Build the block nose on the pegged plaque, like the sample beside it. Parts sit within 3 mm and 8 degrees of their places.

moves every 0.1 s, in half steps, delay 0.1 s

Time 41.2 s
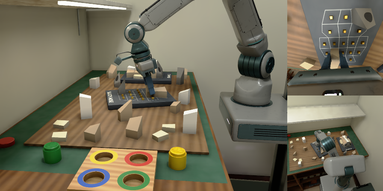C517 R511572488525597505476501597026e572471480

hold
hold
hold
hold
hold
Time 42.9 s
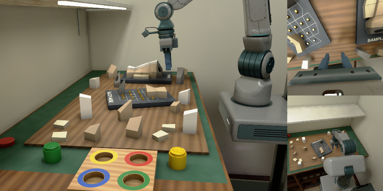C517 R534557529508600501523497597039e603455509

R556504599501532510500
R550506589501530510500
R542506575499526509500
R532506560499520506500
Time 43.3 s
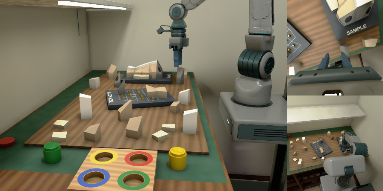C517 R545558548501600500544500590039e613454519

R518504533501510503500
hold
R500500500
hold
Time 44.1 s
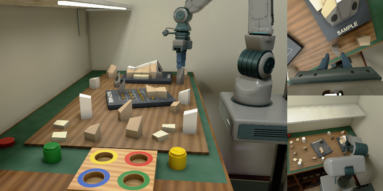C517 R547565552500600499548501588039e606454515

R499578502
R502556504
R502534501
R501514498500500500500
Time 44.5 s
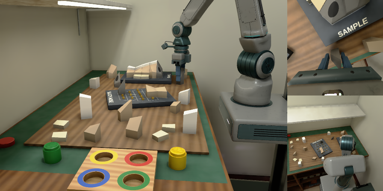C517 R547578553500600499548501588039e590457508

hold
hold
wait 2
R500500500500500500462
hold
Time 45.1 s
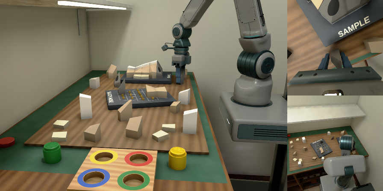C517 R547578553500600500548500588039e589457507

hold
hold
R500494500
R500484500
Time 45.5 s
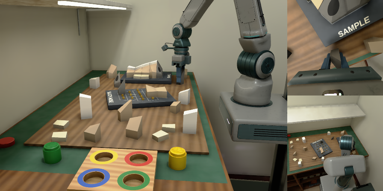C517 R547578553500600499548500588027e590457508

R494476487500504500500
R482474464500512500500
R464474438501520498500
R450476418500526500500
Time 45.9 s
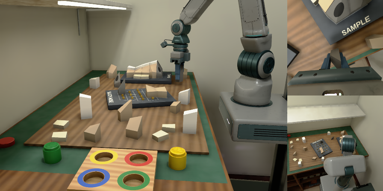C517 R543573546500600500555500584027e596456507

R437480406500528500500
R429482399500532500500e480510447
R421484397500536500500e467518433
R417486395499538502500e461524427
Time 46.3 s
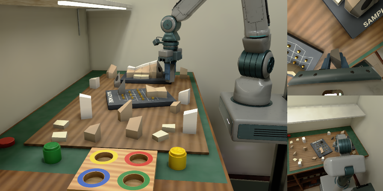C517 R528569525501600500573499569027e593458496

R414490397499538502500e456530424
R410494400499538502500e451538421
R410496404499536502500e449544424
R408498408499536502500e447550428
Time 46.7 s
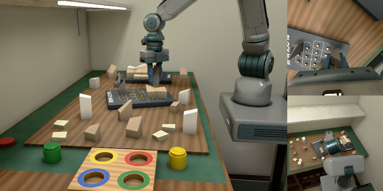C517 R510567504500600500588500547027e583466480

R407498417499534502500
R408500431499532502500
R415500451499528502500
R425500470499524502500
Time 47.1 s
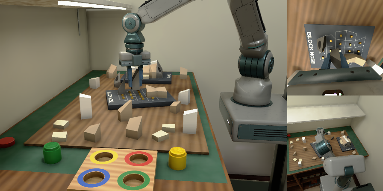C517 R491567488500600500597500525027e571477468

R445500487499516502500
R473500498
hold
hold
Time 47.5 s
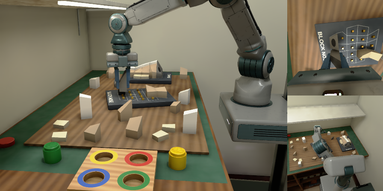C517 R484567486499600500598501518027e566481467

hold
hold
R498512508
R495524513498500499500
R497526510
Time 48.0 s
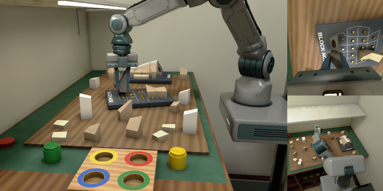C517 R483569488499600499598501518027e564482468

R500520504
R500514500
R499512502
hold
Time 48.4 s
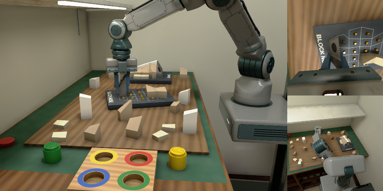C517 R483573488500600499598500518027e563483468

R500502500
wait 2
R500502500500500500510
R500502500500500500508
hold
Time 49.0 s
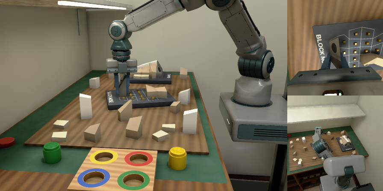C517 R483573488499600499598501518037e563483468

hold
hold
hold
R506474473
R511450444e534486481
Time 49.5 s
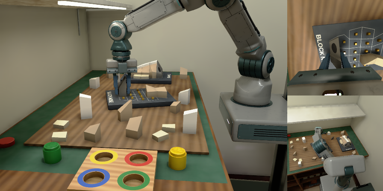C517 R483571487500600499598501518035e564483467

R524444422499496502500e547482474
R534456413500492500500
R543466405502488501500
R548474396502486501500
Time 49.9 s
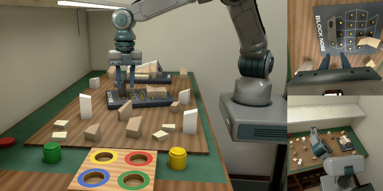C517 R490561469499600499597501523035e575479462

R552484389500484500500
R555494389500482500500
R556506387500480500500e547502467
R553516388500480500500
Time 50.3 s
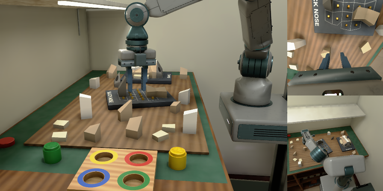C517 R501560445498600499593502536035e586477456

R549528390500482500500
R545536397501482498500
R540542403501482498500
R532544412501484498500
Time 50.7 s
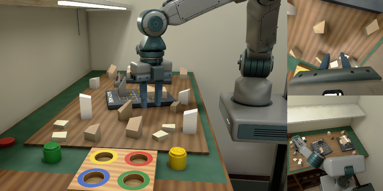C517 R511567423499600500588501548035e591481449

R521542424498488499500
R512536440498490499500e499532469
R505522468
hold
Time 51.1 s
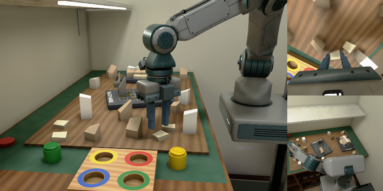C517 R514574410500600500584500554035e591488443

hold
hold
R500500500500500500514
hold
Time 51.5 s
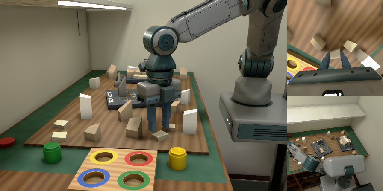C517 R514574410500600500584500554048e591488443

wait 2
R500502500
R500512500
R502522501
R502526501
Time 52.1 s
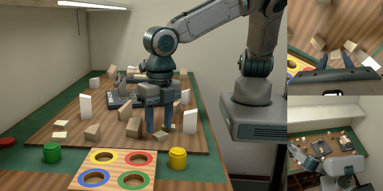C517 R514576410500600500584500554049e591488442

R500522500
R500512500
hold
hold
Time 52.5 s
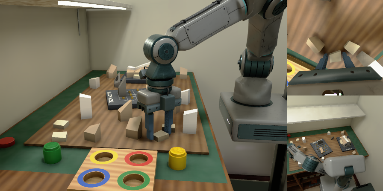C517 R514580410500600500584500554049e590489441

R500500500
R500500500500500500460
R500500500500500500460
R500500500500500500464
